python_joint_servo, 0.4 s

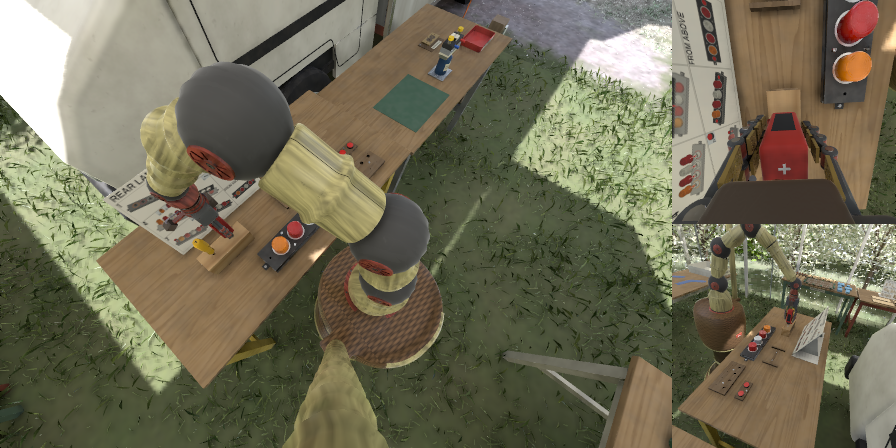R joints -31 12 32 94 0 42 109, 493 282 151, 0 0 -100, -97 -22 0, 57. Torso joints 270. Base. Camera 24 160 896, 31 -24 -92, -60 -80 0
arm.servo_j([-0.547, 0.206, 0.561, 1.645, -0.003, 0.729, 1.896])
arm.gripper.move(0.057)
torso.move(0.270)
base.move(0.000, 0.000, 0.000)

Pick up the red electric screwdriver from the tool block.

arm.servo_j([-0.547, 0.208, 0.560, 1.644, -0.004, 0.732, 1.897])
arm.gripper.move(0.003)
